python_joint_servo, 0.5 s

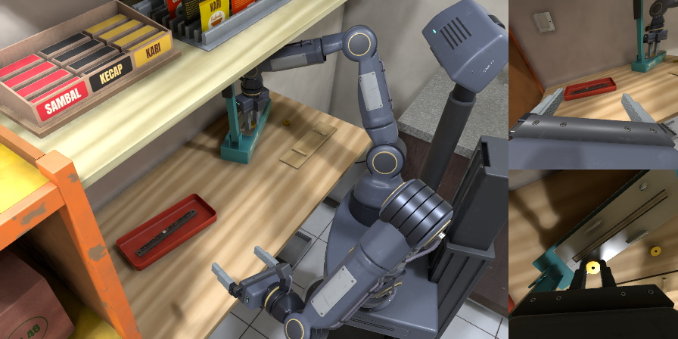R joints 5 25 8 84 -24 74 41, 497 -270 89, 0 0 -100, -53 -85 0, 23. L joints 41 -3 -14 133 76 76 19, 365 295 153, 81 -58 -13, -59 -76 -27, 110. Torso joints 435. Base. Camera 176 830 998, 20 -69 -70, -96 -28 0
right.servo_j([0.088, 0.431, 0.131, 1.463, -0.418, 1.287, 0.715])
right.gripper.move(0.023)
left.servo_j([0.724, -0.056, -0.249, 2.314, 1.332, 1.321, 0.339])
left.gripper.move(0.110)
torso.move(0.435)
base.move(0.000, 0.000, 0.000)

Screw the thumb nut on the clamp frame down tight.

right.servo_j([0.015, 0.428, 0.032, 1.463, -0.384, 1.274, 1.468])
right.gripper.move(0.034)
left.servo_j([0.724, -0.058, -0.248, 2.313, 1.332, 1.321, 0.341])
